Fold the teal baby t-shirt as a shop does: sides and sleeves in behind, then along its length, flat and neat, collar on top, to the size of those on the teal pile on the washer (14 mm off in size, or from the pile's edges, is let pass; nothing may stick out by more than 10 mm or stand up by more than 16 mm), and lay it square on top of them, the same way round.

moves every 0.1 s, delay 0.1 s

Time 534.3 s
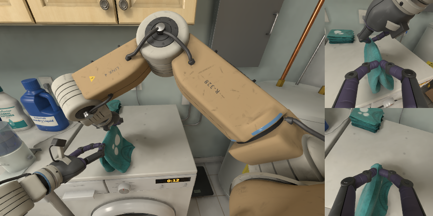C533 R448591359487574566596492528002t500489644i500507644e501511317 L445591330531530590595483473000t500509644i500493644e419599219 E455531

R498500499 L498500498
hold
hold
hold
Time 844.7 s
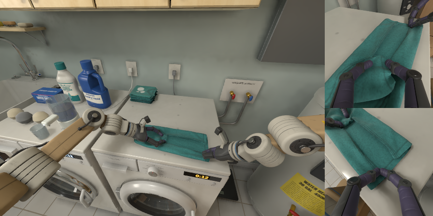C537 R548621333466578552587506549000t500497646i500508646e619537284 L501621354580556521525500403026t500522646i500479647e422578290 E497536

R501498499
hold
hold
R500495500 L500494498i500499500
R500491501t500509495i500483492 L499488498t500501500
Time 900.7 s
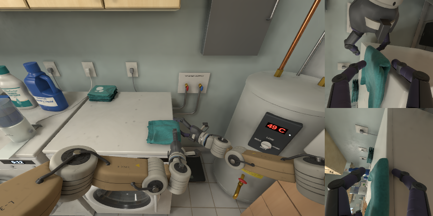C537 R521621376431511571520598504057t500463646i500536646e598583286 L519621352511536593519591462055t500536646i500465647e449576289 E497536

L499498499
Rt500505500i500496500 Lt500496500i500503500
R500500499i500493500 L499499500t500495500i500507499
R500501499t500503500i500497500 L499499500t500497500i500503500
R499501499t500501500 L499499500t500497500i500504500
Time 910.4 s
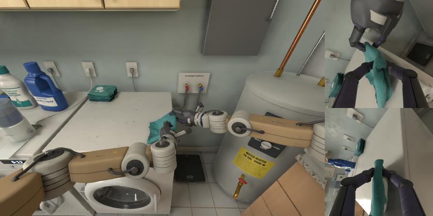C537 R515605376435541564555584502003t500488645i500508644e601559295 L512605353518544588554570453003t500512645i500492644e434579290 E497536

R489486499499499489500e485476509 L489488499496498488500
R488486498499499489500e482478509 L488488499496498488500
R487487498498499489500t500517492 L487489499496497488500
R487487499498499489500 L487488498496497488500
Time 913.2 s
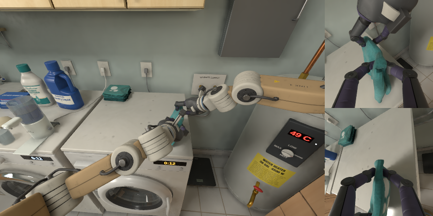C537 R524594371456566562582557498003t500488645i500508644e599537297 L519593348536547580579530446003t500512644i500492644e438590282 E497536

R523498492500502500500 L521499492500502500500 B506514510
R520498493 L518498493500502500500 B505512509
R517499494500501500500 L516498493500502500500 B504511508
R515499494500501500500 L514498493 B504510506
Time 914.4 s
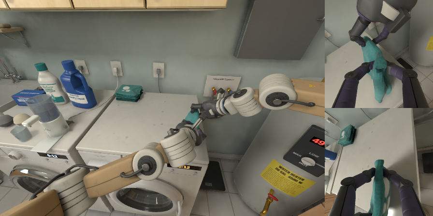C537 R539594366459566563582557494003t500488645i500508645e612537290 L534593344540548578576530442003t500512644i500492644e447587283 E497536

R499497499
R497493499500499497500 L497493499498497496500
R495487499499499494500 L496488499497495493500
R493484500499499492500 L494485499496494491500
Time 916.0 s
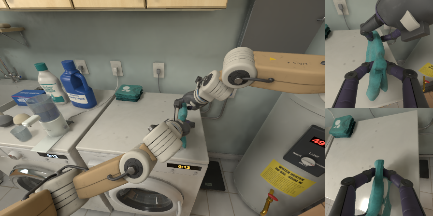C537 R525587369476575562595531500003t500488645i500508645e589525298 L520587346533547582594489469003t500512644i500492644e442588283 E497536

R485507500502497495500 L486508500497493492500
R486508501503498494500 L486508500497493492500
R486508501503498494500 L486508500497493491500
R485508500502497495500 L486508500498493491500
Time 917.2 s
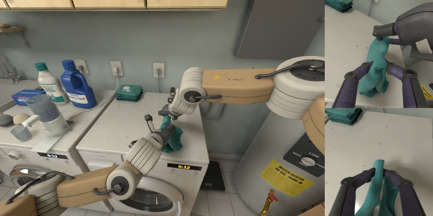C537 R508601371486574566599506513003t500488645i500508645e564530302 L503601348525546585588452500003t500512645i500492644e429593281 E497536

R488510500502497495500 L488511499498495493500e501517484
R488510500502497495500 L489511500499495493500i500523488
R488510500502496494500 L489511500499495493500
R489510500502496494500 L489511500498495493500t500484492
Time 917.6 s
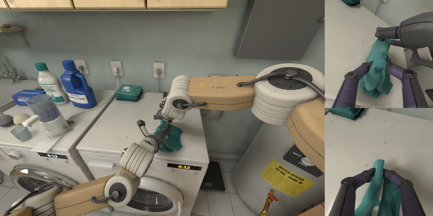C537 R504605372488573567598500517003t500488645i500508645e558533302 L499606349524546586583445507003t500512645i500492644e429597277 E497536

R490510500502497495500 L490510499498495493500
R494505499502498497500 L494505499e501509489
R498501499
hold
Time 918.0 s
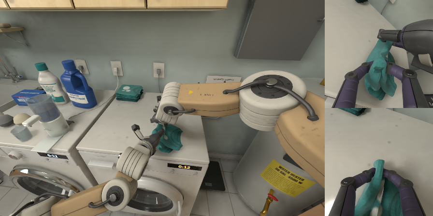C537 R500609372490572568597493521003t500488645i500508645e552536301 L496610349523546586578439512002t500512645i500492644e428602272 E497536

hold
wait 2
L501498498
L502498498
hold
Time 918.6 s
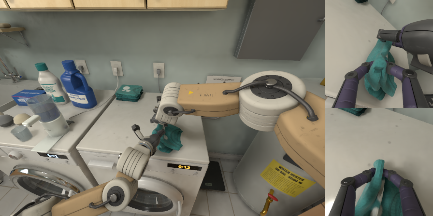C537 R500609372490572568597493521003t500488645i500508645e552536301 L496609349523546586578439512002t500512645i500492644e428602272 E497536

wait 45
R502498499 L501498498
R506493498499502502500 L505493497501502502500
R510488498498503505500 L509488497502504505500
R513486498498503506500 L511485496502504507500
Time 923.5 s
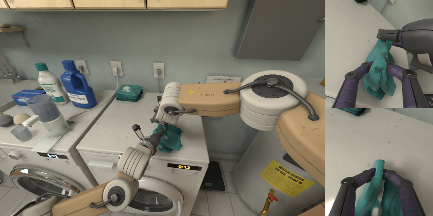C537 R502607372490573568598495520003t500488645i500508645e555534301 L497608349524546586580440510003t500512645i500492644e429600274 E497536

R513486498498503506500 L512485496502504508500
R513486497498504506500 L511485497502505508500
R512485497498504505500 L511485497502505507500
R512485498498504505500 L511485496502505507500
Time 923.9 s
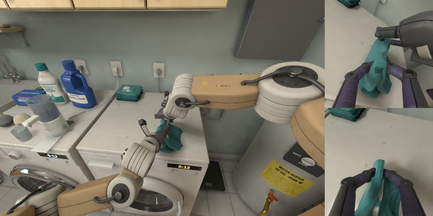C537 R506603372487573567599503516003t500488645i500508645e561532302 L501603348524546586585448504003t500512645i500492644e430596278 E497536

R512486498497503505500 L511485496502505507500
R513486497498503506500 L512484497502506508500
R513486497498503505500 L512484496502507508500
R512485497498503505500 L511485496502507508500
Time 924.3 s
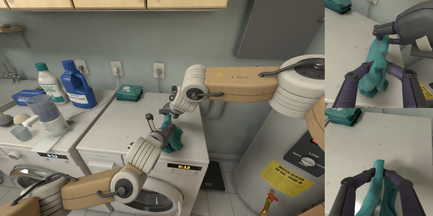C537 R511597371485574565599511510003t500488645i500508645e568529302 L506598348526546585590458496003t500512645i500492644e433592281 E497536

R511485497498502505500 L511485496502507508500
R512485498498502505500 L511485497503507508500
R512486497498503505500 L511486497503507508500
R513487497498503505500 L512486497503506508500
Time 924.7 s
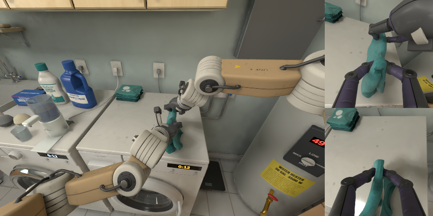C537 R516592370481575564598519507003t500488645i500508645e575526301 L511592347528546584594469485002t500512645i500492644e436591282 E497536

R512488497498502505500 L513487496502506507500
R513488497498502504500 L512488496502506507500
R513488497498502504500 L512489496502506506500
R513489497498502504500 L512488497503505506500
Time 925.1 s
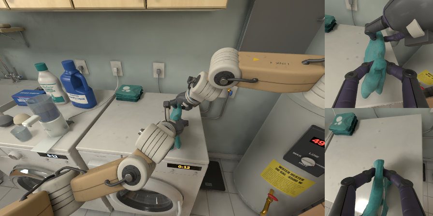C537 R522586369478575562596526502003t500488645i500508645e584524299 L516587346531547583595481475002t500512645i500492644e442589283 E497536

R513490497498502504500 L513489497503505506500
R513490497498502504500 L513489497502505506500
R512491497499501504500 L512490496502505506500
R508493498 L507494497
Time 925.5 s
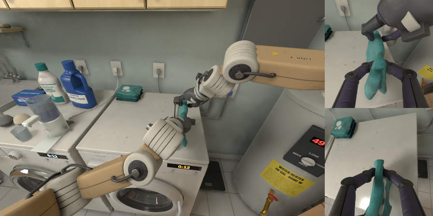C537 R527583368475575561595532498003t500488645i500508645e591523297 L522583345533547582594491468002t500512645i500492644e447586283 E497536

hold
L499498498500501500500
L498498498
R499499499500501500500
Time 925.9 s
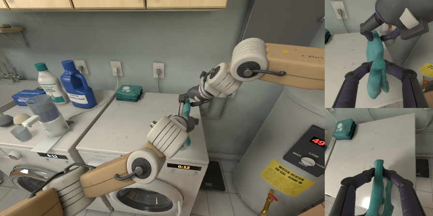C537 R529582368474575561594534499003t500488645i500508645e592523297 L523582345534547582594493465002t500512645i500492644e447587283 E497536

hold
hold
R499498498
hold
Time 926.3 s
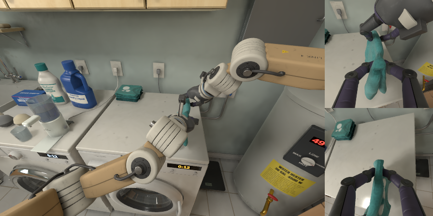C537 R529582368475575561594534498003t500488645i500508645e592523297 L523582345534547582594493465002t500512645i500492644e447587283 E497536

L498499499
hold
hold
L498498498
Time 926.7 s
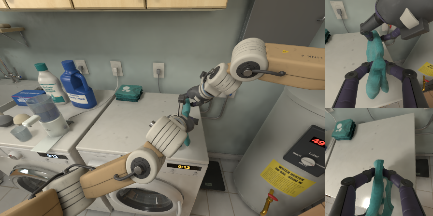C537 R529582368475575561594534498003t500488645i500508645e592523297 L523582345534547582594493465002t500512645i500492644e447587283 E497536

hold
hold
hold
hold
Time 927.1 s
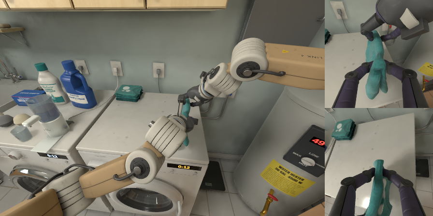C537 R529582368475575561594534498003t500488645i500508645e592523297 L523582345534547582594493465002t500512645i500492644e447587283 E497536

hold
hold
hold
hold
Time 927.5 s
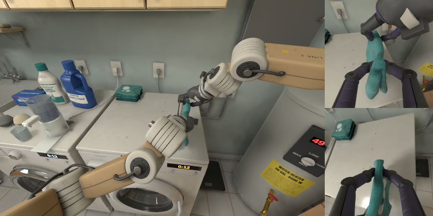C537 R529582368475575561594534498003t500488645i500508645e592523297 L523582345534547582594493465002t500512645i500492644e447587283 E497536

hold
hold
hold
hold
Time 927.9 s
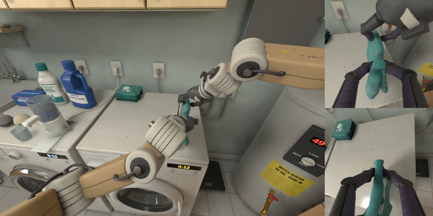C537 R529582368475575561594534498003t500488645i500508645e592523297 L523582345534547582594493465002t500512645i500492644e447587283 E497536

hold
hold
hold
hold
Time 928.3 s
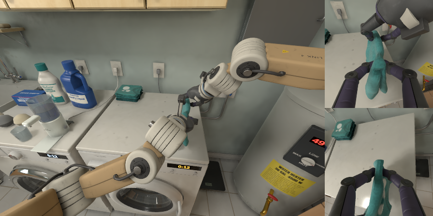C537 R529582368475575561594534498003t500488645i500508645e592523297 L523582345534547582594493465002t500512645i500492644e447587283 E497536

hold
hold
hold
hold
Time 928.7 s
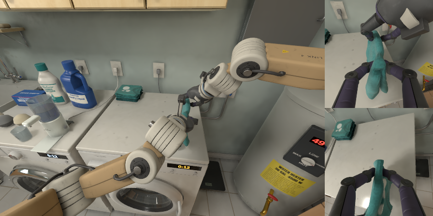C537 R529582368475575561594534498003t500488645i500508645e592523297 L523582345534547582594493465002t500512645i500492644e447587283 E497536

hold
hold
hold
hold
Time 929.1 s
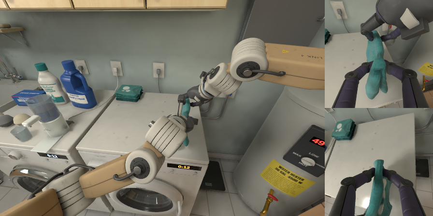C537 R529582368475575561594534498003t500488645i500508645e592523297 L523582345534547582594493465002t500512645i500492644e447587283 E497536

hold
hold
hold
hold
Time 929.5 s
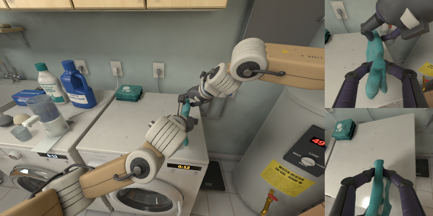C537 R529582368475575561594534498003t500488645i500508645e592523297 L523582345534547582594493465002t500512645i500492644e447587283 E497536

hold
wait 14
B500499500
B498492497
B495478493
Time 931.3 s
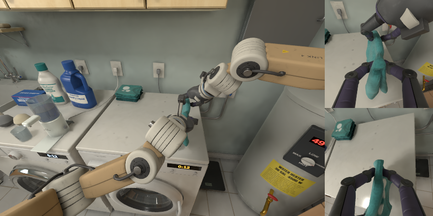C537 R529582368475575561594533498003t500488645i500508645e593523297 L523582345534547582594493465002t500512645i500492644e448587283 E497536

B492465489
B491456487
B490454486
B491459487
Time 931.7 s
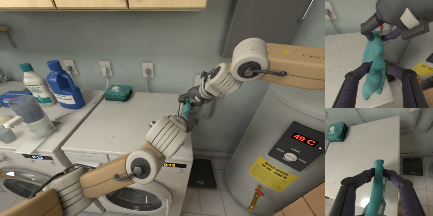C537 R529582368475575561594534498003t500488645i500508645e590523298 L523582345534547582594493465002t500512645i500492644e444587283 E497536

B494470490
B497485495
hold
hold
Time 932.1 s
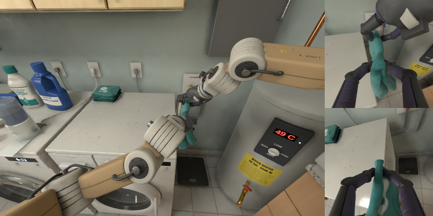C537 R528582368475575561594534498003t500488645i500508645e590523297 L522582345534547582594493465002t500512645i500492644e445587283 E497536

hold
hold
hold
hold
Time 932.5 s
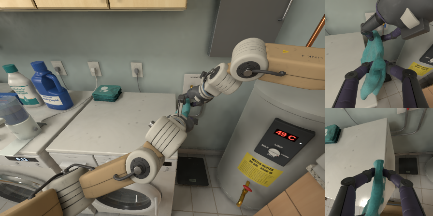C537 R529582368475575561594534498003t500488645i500508645e592523297 L523582345534547582594493465002t500512645i500492644e447587283 E497536

hold
hold
hold
hold
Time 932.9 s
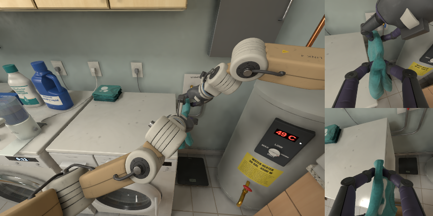C537 R529582368475575561594534498003t500488645i500508645e592523297 L523582345534547582594493465002t500512645i500492644e447587283 E497536

hold
hold
hold
hold
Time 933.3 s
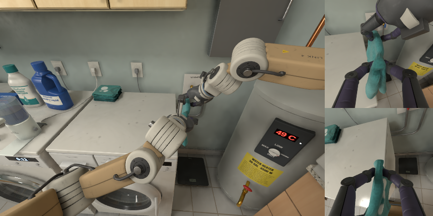C537 R529582368475575561594534498003t500488645i500508645e592523297 L523582345534547582594493465002t500512645i500492644e447587283 E497536

hold
hold
hold
hold
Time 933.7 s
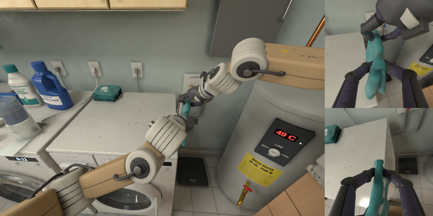C537 R529582368475575561594534498003t500488645i500508645e592523297 L523582345534547582594493465002t500512645i500492644e447587283 E497536

hold
hold
hold
hold
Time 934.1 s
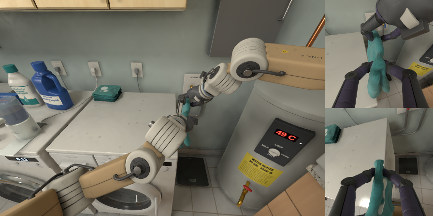C537 R529582368475575561594534498003t500488645i500508645e592523297 L523582345534547582594493465002t500512645i500492644e447587283 E497536

hold
hold
hold
hold
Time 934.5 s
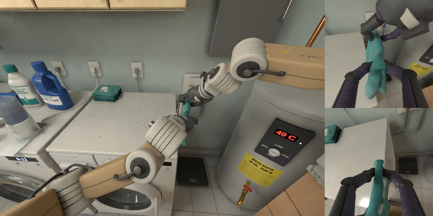C537 R529582368475575561594534498003t500488645i500508645e592523297 L523582345534547582594493465002t500512645i500492644e447587283 E497536

hold
hold
hold
hold
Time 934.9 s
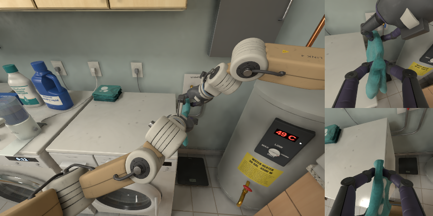C537 R529582368475575561594534498003t500488645i500508645e592523297 L523582345534547582594493465002t500512645i500492644e447587283 E497536

hold
hold
hold
hold
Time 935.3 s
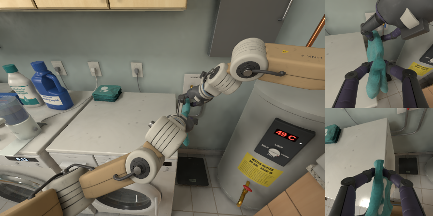C537 R529582368475575561594534498003t500488645i500508645e592523297 L523582345534547582594493465002t500512645i500492644e447587283 E497536

hold
hold
hold
hold
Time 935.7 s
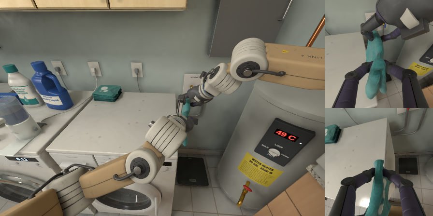C537 R529582368475575561594534498003t500488645i500508645e592523297 L523582345534547582594493465002t500512645i500492644e447587283 E497536

hold
hold
hold
hold
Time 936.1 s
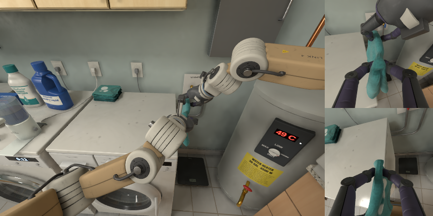C537 R529582368475575561594534498003t500488645i500508645e592523297 L523582345534547582594493465002t500512645i500492644e447587283 E497536

hold
hold
hold
Le497500501
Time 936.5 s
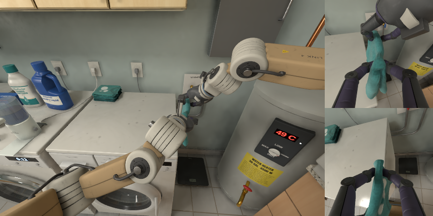C537 R529582368475575561594534498003t500488645i500508645e592523297 L523582345534547582594493465002t500512645i500492644e447587283 E497536

hold
R500498499 L500499499e497500501
R502498499 L505499499
R505498499500499499500 L509499499500501500500
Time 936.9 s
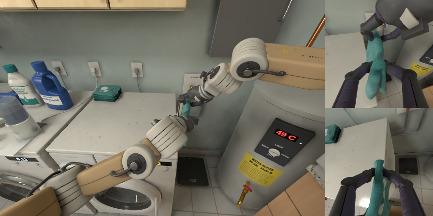C537 R529582368475575561594534498003t500488645i500508645e593523297 L524582345533547582594494466002t500512645i500492644e446586284 E497536

R506498499 L511499498
R506498500499499499500 L509499499501501499500
R505498500 L509499500501501499500
R503498500 L507500500
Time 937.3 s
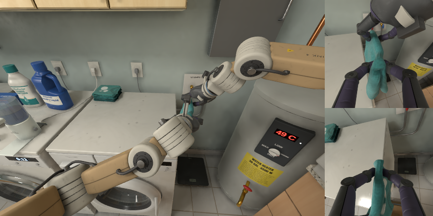C537 R532582369475576560595532499003t500488645i500508645e594523296 L528582345535546582593493464002t500512645i500492644e448585284 E497536

R503498500500499499500 L506499500500501500500
R502498501 L505499500501502499500
R502498501500499499500 L503500501
R501500501499499499500 L501502501
